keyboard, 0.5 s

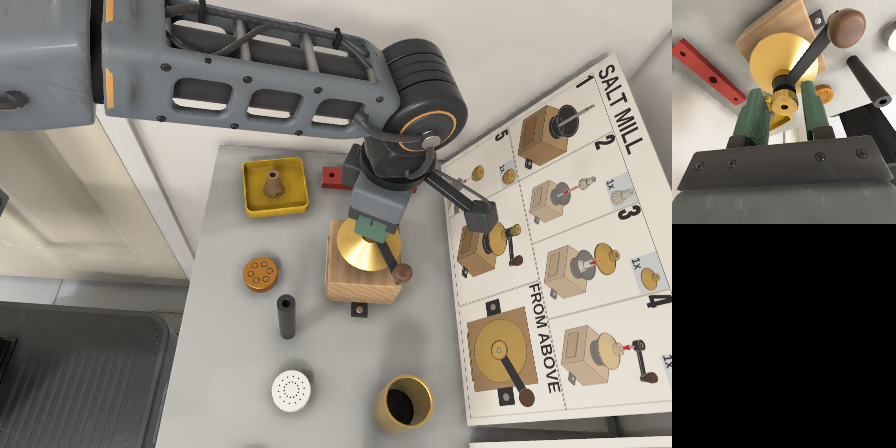R 86 449 267, 0 100 0, -37 0 -93, 35. Camera 1380, 7 87 49, 100 -8 0

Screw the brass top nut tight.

> q57
